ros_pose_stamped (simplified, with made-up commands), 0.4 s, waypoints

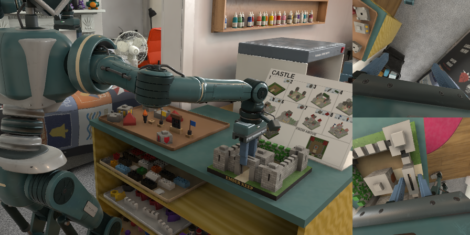R 113 -688 876, 1 -1 -100, -93 36 -1, 33. L 478 233 1102, 0 0 -100, 0 100 0, 110. Base. Camera -820 -830 1322, 88 35 -33, 38 -93 2
right_pose: {position: {x: 0.1127, y: -0.6876, z: 0.8756}, orientation: {x: -0.568, y: 0.823, z: -0.004, w: 0.000}}
right_gripper: {position: 0.0326}
left_pose: {position: {x: 0.4778, y: 0.2329, z: 1.1018}, orientation: {x: 0.000, y: -1.000, z: 0.000, w: 0.000}}
left_gripper: {position: 0.1100}
base: {forward: 0.0000, left: 0.0000, turn_left: 0.000}

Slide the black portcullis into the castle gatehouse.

right_pose: {position: {x: 0.1294, y: -0.6647, z: 0.9195}, orientation: {x: -0.568, y: 0.823, z: -0.004, w: 0.000}}
right_gripper: {position: 0.0236}
left_pose: {position: {x: 0.4777, y: 0.2330, z: 1.1018}, orientation: {x: 0.000, y: -1.000, z: 0.000, w: 0.000}}
base: {forward: -0.0002, left: 0.0000, turn_left: 0.000}
